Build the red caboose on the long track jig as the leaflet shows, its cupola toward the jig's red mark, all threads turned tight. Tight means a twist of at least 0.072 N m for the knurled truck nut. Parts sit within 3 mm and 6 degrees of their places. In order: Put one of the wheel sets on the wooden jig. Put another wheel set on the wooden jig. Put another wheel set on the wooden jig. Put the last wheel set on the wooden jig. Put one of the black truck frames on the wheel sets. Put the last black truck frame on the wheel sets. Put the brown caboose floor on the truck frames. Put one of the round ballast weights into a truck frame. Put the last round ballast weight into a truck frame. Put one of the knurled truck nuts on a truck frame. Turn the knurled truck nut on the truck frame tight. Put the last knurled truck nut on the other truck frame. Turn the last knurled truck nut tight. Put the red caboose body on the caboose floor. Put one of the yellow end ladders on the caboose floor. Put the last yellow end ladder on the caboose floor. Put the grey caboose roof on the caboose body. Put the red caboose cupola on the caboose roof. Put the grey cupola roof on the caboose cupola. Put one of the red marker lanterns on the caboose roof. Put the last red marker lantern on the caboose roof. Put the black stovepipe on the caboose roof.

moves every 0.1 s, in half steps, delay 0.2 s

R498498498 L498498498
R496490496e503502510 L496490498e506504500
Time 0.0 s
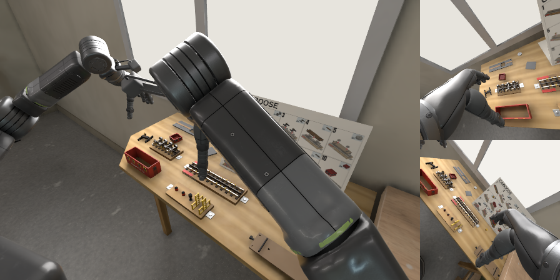C535 R502569332500600500535500594096t515488623i521606624m504606625r487607622l472604602e537560258 L440580415500600500465500406096t515512623i521394624m504394625r487393622l472396602e362568377

R496474494e508502528 L496472496502500500500e516506499
R496456494502500498500e508494536 L496454494e524498495
R496446496e504484538 L498444494e527488490
R496444498e500480538 L496444498e531484488
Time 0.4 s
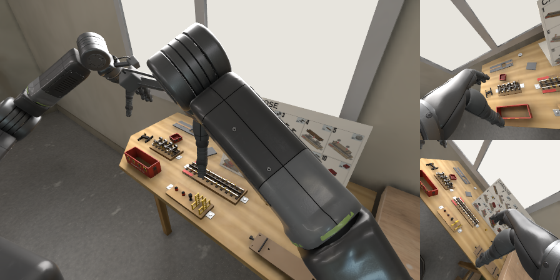C535 R502564332500600500534500594096t515488623i521606624m504606625r487607622l472604602e538560262 L440575414500600501465501406096t515512623i521394624m504394625r487393622l472396602e365568377

R498448500e498478536 L498448500e529482488
R498456504e498480530 L498458502e527484488
R498468504498500500500e497486524 L498472502e523492489
Re499496520 L498490502498500500500e520506493
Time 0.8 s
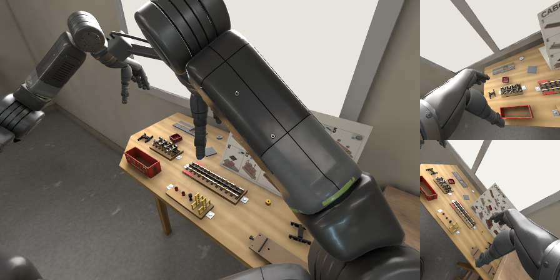C535 R502554332500600501535499594096t515488623i521606624m504606625r487607622l472604602e538557268 L440566414500600501465501406096t515512623i521394624m504394625r487393622l472396602e369565375

R498496500 Le512512495
hold
hold
R496496498
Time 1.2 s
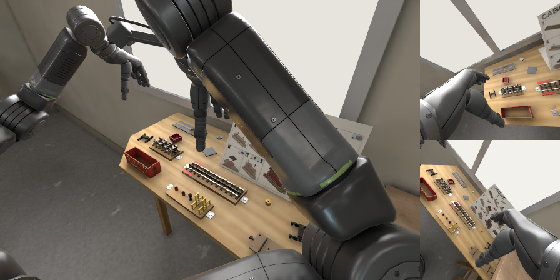C535 R502552332500600500535500594096t515488623i521606624m504606625r487607622l472604602e538555271 L440564415500600499465499406096t515512623i521394624m504394625r487393622l472396602e373565373

hold
hold
R494498500500500502500
R488502503500500508500
R482504505501502512500
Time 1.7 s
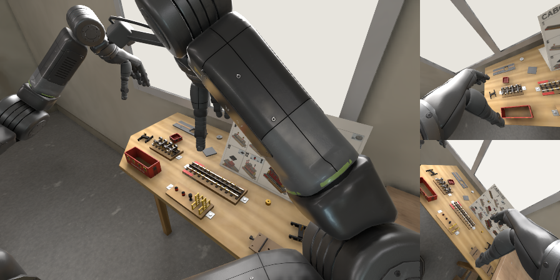C535 R502552332500600500535500594096t515488623i521606624m504606625r487607622l472604602e538555271 L440564415500600500465500406096t515512623i521394624m504394625r487393622l472396602e373565373

R476506507501502518500
R467508510501502524500
R461510512502504530500e502508498
R455510515500506536500e504508494
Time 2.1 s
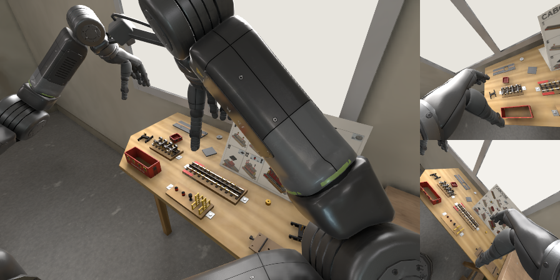C535 R499553334492600500535503594096t515488623i521606624m504606625r487607622l472604602e538556272 L440564415500600500465500406096t515512623i521394624m504394625r487393622l472396602e373565373

R449510513499510542500e504510494
R441508514497512550500e504512494
R437506512493514556500e504512492
R435500512490516563500e504516494
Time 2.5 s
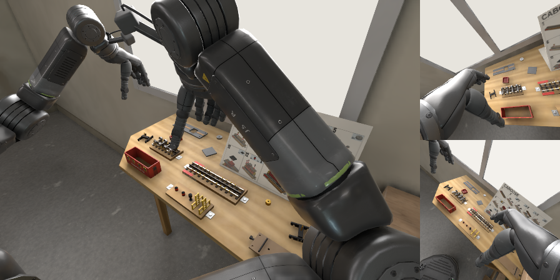C535 R489555337468595501538511592096t515488623i521606624m504606625r487607622l472604602e538558271 L440564415500600500465500406096t515512623i521394624m504394625r487393622l472396602e373565373

R432496510484518569500e504518494
R432488510478522573500e504518496
R434478510471524580500e502514492
R439472512465528584500e503516490
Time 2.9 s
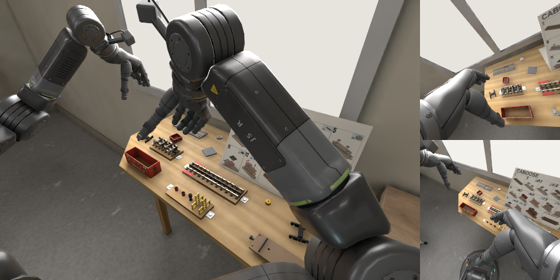C535 R473555340426567501537539584096t515488623i521606624m504606625r487607622l472604602e539562270 L440564415500600500465499406096t515512623i521394624m504394625r487393622l472396602e374565373

R449464515457530589500e505522490
R461458520447532593500e505520488
R473454526440534598500e503518488
R490452533432534600500e505520484
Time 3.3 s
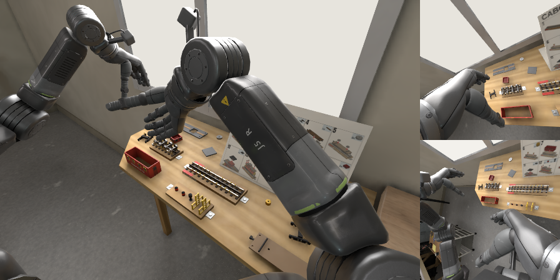C535 R460547343401514508516576563096t515488623i521606624m504606625r487607622l472604602e540565268 L440564415500600500465500406096t515512623i521394624m504394625r487393622l472396602e374565373

R504454540426532605500e503522488
R523460549418530609500e503518486
R539466556413530613500
R556474563409528620500
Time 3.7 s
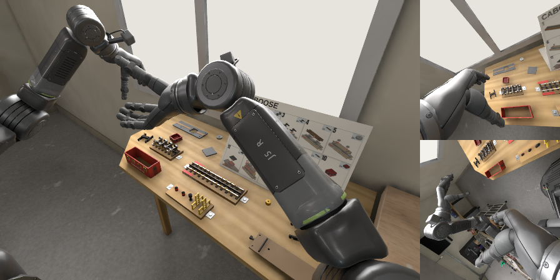C535 R460536352419456539461590521096t515488623i521606624m504606625r487607622l472604602e541569265 L440564415500600500465500406096t515512623i521394624m504394625r487393622l472396602e374565373

R566486564411526622500
R576496562419524619500
R577506555427526615500
R579516549432528606500
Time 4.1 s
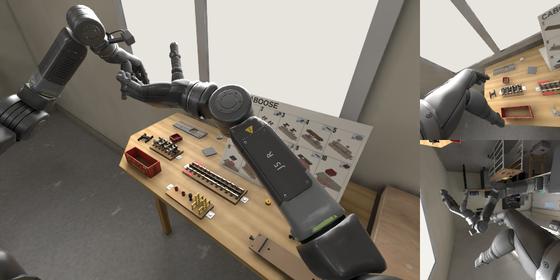C535 R475531367476450583406532492096t515488623i521606624m504606625r487607622l472604602e541572263 L440564415500600500465500406096t515512623i521394624m504394625r487393622l472396602e374565373

R574524540439530594500e500494494
R572528530445532585500e500494496
R569538520447536577500e500496498
R567540510448538569500
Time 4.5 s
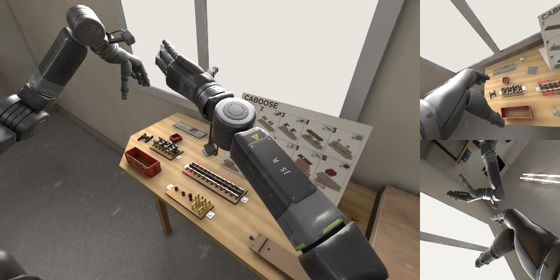C535 R493537377518492598409461513096t515488623i521606624m504606625r487607622l472604602e541572261 L440564415500600500465500406096t515512623i521394624m504394625r487393622l472396602e373565373

R562544498449536559500
R557546489451536555500
R553548479453536553500
R548546469455536551500
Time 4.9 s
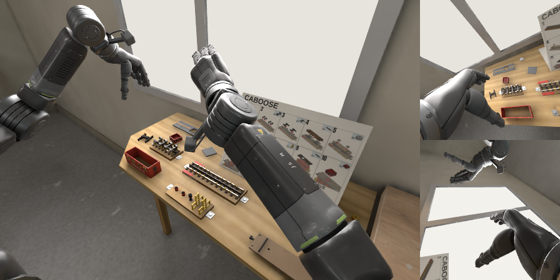C535 R508549379534540585444436553096t515488623i521606624m504606625r487607622l472604602e541569260 L440564415500600500465500406096t515512623i521394624m504394625r487393622l472396602e373565373

R542544461457534545500
R533542456458534543500
R523536453460532538500
R517532449462530536500e498482496 Le504500500
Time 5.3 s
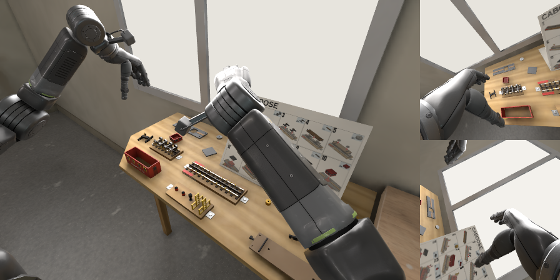C535 R518560371531576558483445582096t515488623i521606624m504606625r487607622l472604602e541567259 L440564415500600500465500406096t515512623i521394624m504394625r487393622l472396602e373565373

R511526447464526532500
R507522445466524528500
R503518448469522524500
R499514452473518522500
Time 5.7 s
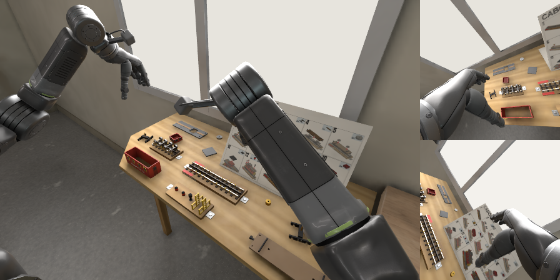C535 R521567361520592534510464593096t515488623i521606624m504606625r487607622l472604602e541565258 L440564415500600500465500406096t515512623i521394624m504394625r487393622l472396602e374565373

R497510456475516518500
R496506460479514513500
R494504466483510511500
R494502472487508509500
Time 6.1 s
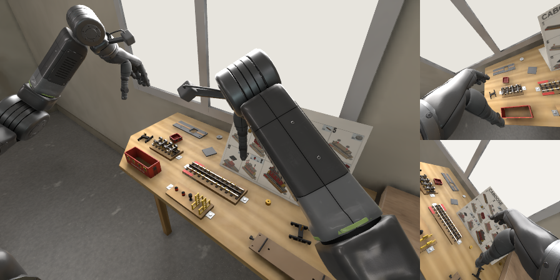C535 R521571349506599510528488595096t515488623i521606624m504606625r487607622l472604602e541563258 L440564415500600500465500406096t515512623i521394624m504394625r487393622l472396602e374565373

R497500478488506507500
R497498486492504504500
hold
R496498498
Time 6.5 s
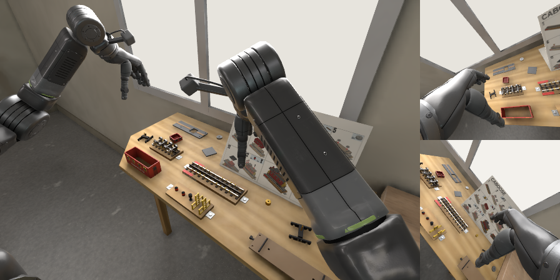C535 R521572344500600501534499594096t515488623i521606624m504606625r487607622l472604602e541563258 L440564415500600500465500406096t515512623i521394624m504394625r487393622l472396602e374565373

hold
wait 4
R496494496
hold
hold
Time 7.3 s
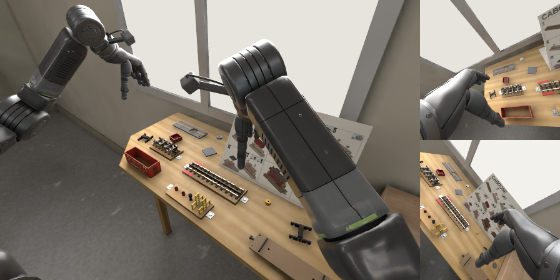C535 R521572343500600500534500594096t515488623i521606624m504606625r487607622l472604602e541563258 L440564415500600500465500406096t515512623i521394624m504394625r487393622l472396602e374565373

R496498498
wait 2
B503499496
B510494483
B520488466
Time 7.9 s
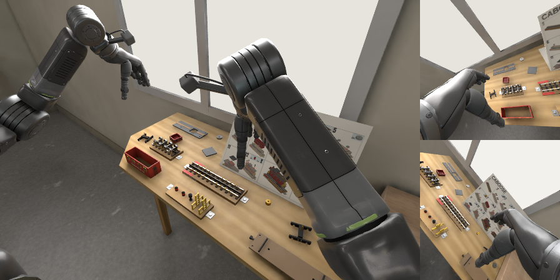C535 R520572343500600500534500594096t515488623i521606624m504606625r487607622l472604602e541563258 L440564415500600500465500406096t515512623i521394624m504394625r487393622l472396602e374565374

B529482451
B536477440
B539475434
B539475434
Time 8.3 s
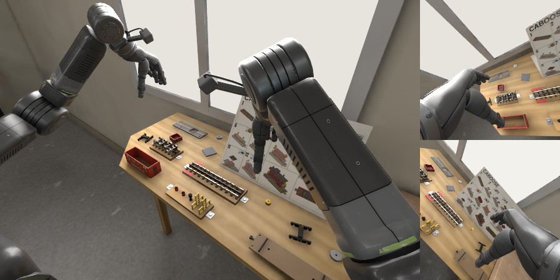C535 R536572336500600500545500589096t515488623i521606624m504606625r487607622l472604602e549563247 L464563416500600500455500411096t515512623i521394624m504394625r487393622l472396602e399565385

B535478441
B529482452
B520488466
B509495484
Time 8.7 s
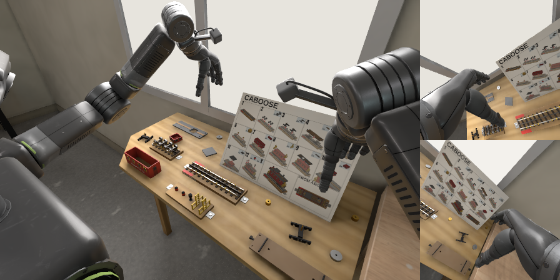C535 R564573322499600500561500580096t515488623i521606624m504606625r487607622l472604602e558563232 L509564414499600500439499421096t515512623i521394624m504394625r487393622l472396602e435565394

hold
hold
hold
hold
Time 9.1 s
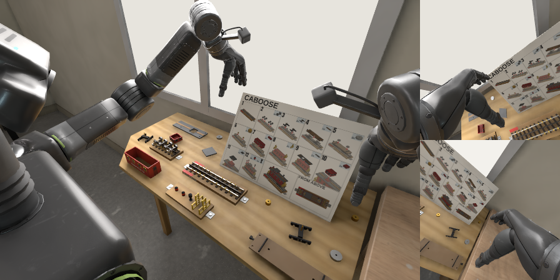C535 R568572317500600500564500577096t515488623i521606624m504606625r487607622l472604602e559562230 L517563412500600500436500423096t515512623i521394624m504394625r487393622l472396602e440565396

hold
hold
hold
hold
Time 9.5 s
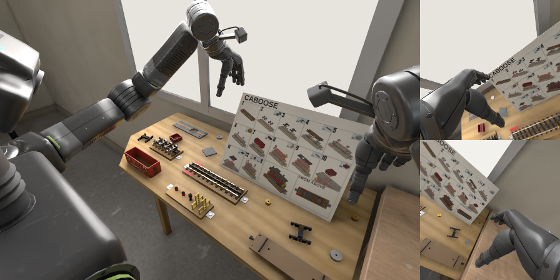C535 R569572317500600500564500577096t515488623i521606624m504606625r487607622l472604602e559563230 L517564412499600500436499423096t515512623i521394624m504394625r487393622l472396602e441565395

hold
hold
hold
Li499500500m500513500r500505501
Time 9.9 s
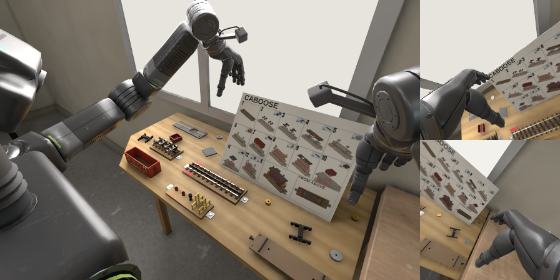C535 R568572317500600500564500577096t515488623i521606624m504606625r487607622l472604602e559563230 L517564412500600500436500423096t515512623i521394624m504394625r487393622l472396602e440565395

Li497500500m500539491r500528499l501515506
Li495500500m501557468r501560478l505546502
Li495500500m502547453r502559452l507564478
Lm502524459r503536447l506548454
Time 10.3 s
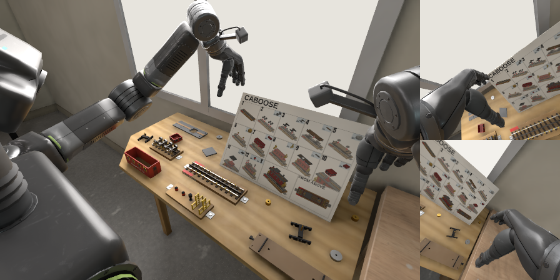C535 R568572317500600500564500577096t515488623i521606624m504606625r487607622l472604602e559563230 L517564412500600500436500423090t515512623i519394624m504420622r487411622l472404606e440565395

Lr502509465l503521458
Ll500500478
Ll501500495
Ll501500498
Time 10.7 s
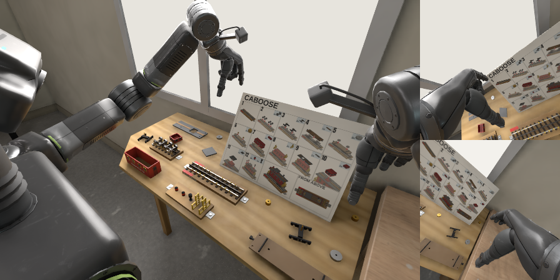C535 R568572317500600500564500577096t515488623i521606624m504606625r487607622l472604602e559563230 L517564412500600500436500423072t515512623i515395624m506456576r490460569l478463567e440565395

Ll501500498
Ll500499497
Rt500505501i500495501m500494500r500494500l500496502 L486508503t500495502i500511502e487506509
Rt500511501i500489501m500489500r500489500l500492504 L467528510t500489502i500517502e463518524
Rt500511501i500488501m500488500r500488500l500492504 L445552519t500489501i500516501e442542536
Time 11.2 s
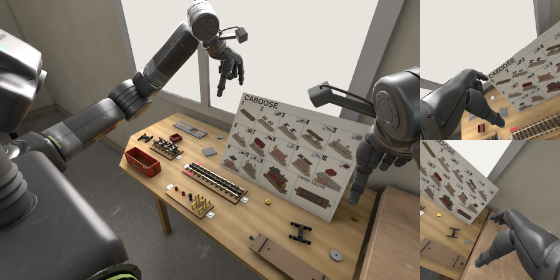C535 R568572317500600500564500577096t515489623i521604625m504605625r487606622l472604603e559563230 L516564412500600500436500424070t515512623i515397624m506456575r490460566l479461560e440566396

Rt500513500i500488500m500488500r500488500 L427570524t500488500i500511500e416550543
Ri500494500m500493500r500494500l501495502 L419582527t500490500i500504500e402552542
Rt500506500i500498500m500499500r500494500l501493503 L416584529t500490500i500504500
Ri500499500m500498500r500498500l500493502 L417584527t500497500i500506500m500500499r500500499
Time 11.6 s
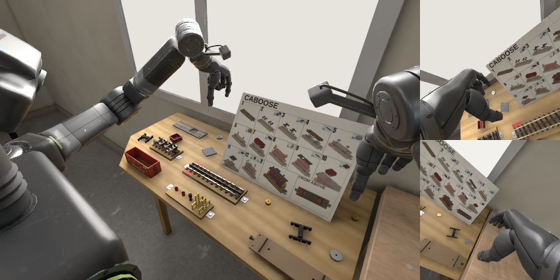C535 R568572318500600500564500577071t515504624i521589626m504591625r488591622l472595607e559563230 L504578417500600500436500423046t515497625i515414626m506456575r490460566l479461559e423575404

Rt500503500m500499500r500496500 L419582527i500501500
Rt500509500i500496500m500497500 L417584527i500501500
Rt500502500i500499500r500498500 L417582527t500493500i500506500m500500499
Rt500503500i500499500r500499500 L417584527t500499500i500499500m500500501
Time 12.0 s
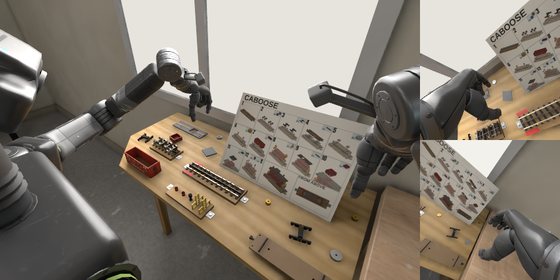C535 R568572317500600500564500577065t515509624i521588626m504589625r488587622l472588609e559563230 L487596422500600500436500423041t515493625i515417626m506456574r490460566l479461559e404588407

Rt500497500i500498500m500497500 L418584529t500497500i500502500m500500501
L418584529i500496500
L417584527r500500501
L427574524
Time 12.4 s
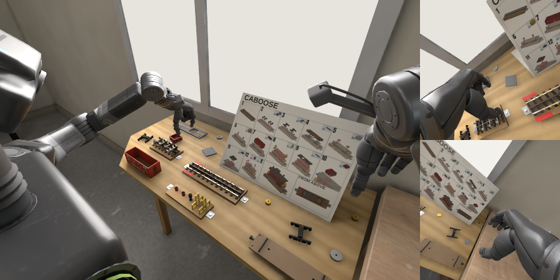C535 R568572317500600500564500577062t515509624i521586626m504586625r488586622l472588609e559563230 L471613428500600500436500423037t515490625i515419626m506456575r490460566l479461559e383597405

L439560520
L461542512
L482526505
L496510500
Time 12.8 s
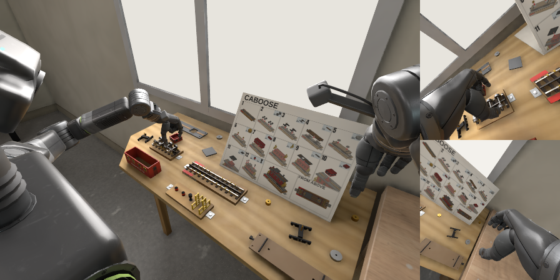C535 R568572317500600500564500577062t515509624i521585626m504586625r488586622l472588609e559563230 L459626433500600500436500423038t515489625i515417626m506456575r490460566l479461559e370599401

hold
L500500498
hold
hold
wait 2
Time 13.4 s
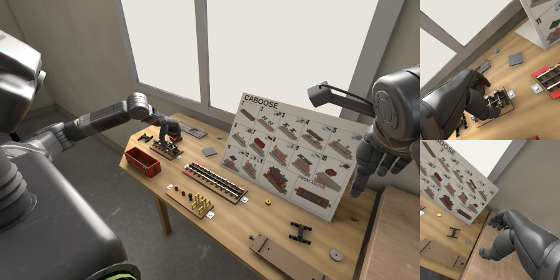C535 R568572317500600500564500577062t515509624i521585626m504586625r488586622l472588609e559563230 L458628433500600500436500423038t515489625i515417626m506456575r490460566l479461559e367600399

R500498498 L498496500
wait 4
L500498498
hold
hold
hold
L500508500
L500520498502502500500
L500526498
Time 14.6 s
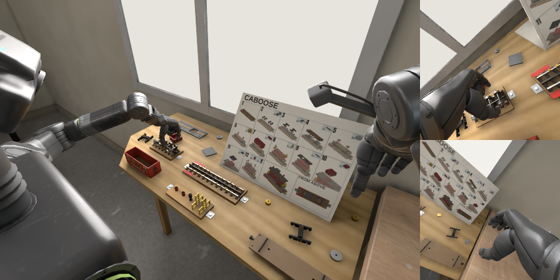C535 R568572317500600500564500577062t515509624i521585626m504586625r488586622l472588609e559563230 L458628433500600500436500423038t515489625i515417626m506456575r490460566l479461559e367599399

L500524500t500498500i500502500
L500518500t500496500i500504500
L500512500t500496500i500504500
Lt500496500i500505500
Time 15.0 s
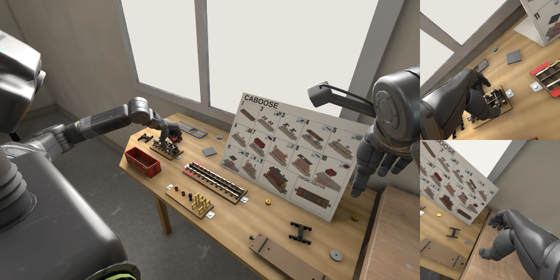C535 R568572317500600500564500577062t515509624i521585626m504586625r488586622l472588609e559563230 L458633433500600501435500424037t515489625i515417626m506456575r490460566l479461559e366601399

Lt500496500i500505500
Li500505500
Lt500496500i500506500
Lt500496500i500506500
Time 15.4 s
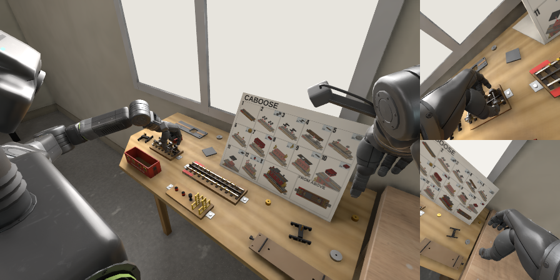C535 R568572317500600500564500577062t515509624i521585626m504586625r488586622l472588609e559563230 L458634433500600501435500424029t515484625i515424626m506456575r490460566l479461559e366602398

Lt500496500i500506500
Lt500495500i500500499
Lt500495500
Lt500496499i500506499m500500499r500500499
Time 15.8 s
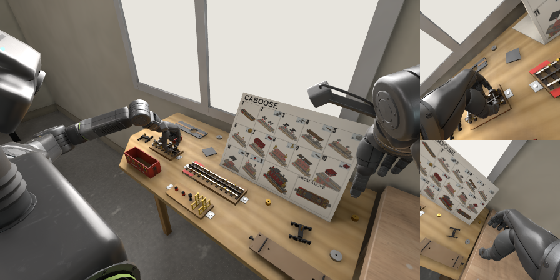C535 R568572317500600500564500577062t515509624i521585626m504586625r488586622l472588609e559563230 L458634433500600501435500424023t515481625i515428626m506456575r490460566l479461559e366602398

Lt500494498i501512498m500500497r500499498l500500498
Lt501490497i502516497r500500497l501500497
Lt501489498m500500497r500500497
Li501512498m500500497r500500497l501499497
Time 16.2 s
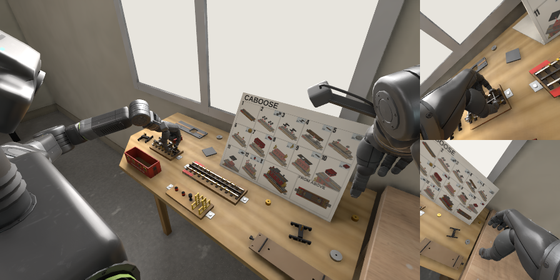C535 R568572317500600500564500577062t515509624i521585626m504586625r488586622l472588609e559563230 L458634433500600501435500424022t515480624i515429625m506456573r490460566l478461559e366602398

Lt501488498m500500497r500500497
Lm500500497r500500497l500500498
Lm500500497r500500497l500500498
hold
